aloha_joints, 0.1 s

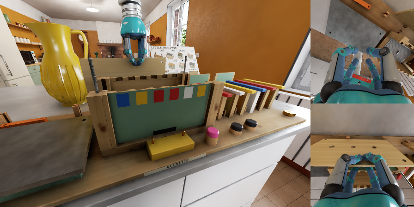R joints 102 18 -84 36 -74 95 -11, 587 -87 181, -4 -2 -100, -67 -74 4, 4, tips 0 -8 121, 9 0 123, 0 9 123, -9 0 122. L joints 102 57 -70 106 -68 96 59, 409 168 259, 1 0 -100, 97 -22 1, 30, tips 0 22 123, 22 0 123, 0 -22 123, -22 0 123. Torso joints 481. Base. Head -17 24. Camera 165 -27 209, 87 -27 -41, -30 -96 0
[1.776, 1.003, -1.230, 1.852, -1.195, 1.684, 1.035, 0.24, 0.000, 0.022, 0.123, 0.022, 0.000, 0.123, 0.000, -0.022, 0.123, -0.022, 0.000, 0.123, 1.778, 0.323, -1.466, 0.623, -1.289, 1.657, -0.190, 0.03, 0.000, -0.008, 0.121, 0.009, 0.000, 0.123, 0.000, 0.009, 0.123, -0.009, 0.000, 0.122, 0.481, 0.000, 0.000, 0.000, -0.300, 0.419]

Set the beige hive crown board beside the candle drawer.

[1.776, 1.003, -1.230, 1.852, -1.195, 1.684, 1.036, 0.24, 0.000, 0.022, 0.123, 0.022, 0.000, 0.123, 0.000, -0.022, 0.123, -0.022, 0.000, 0.123, 1.772, 0.328, -1.467, 0.636, -1.291, 1.649, -0.185, 0.00, 0.000, 0.020, 0.098, -0.033, 0.002, 0.070, 0.000, -0.034, 0.070, 0.032, 0.002, 0.075, 0.481, 0.000, 0.000, 0.001, -0.298, 0.419]
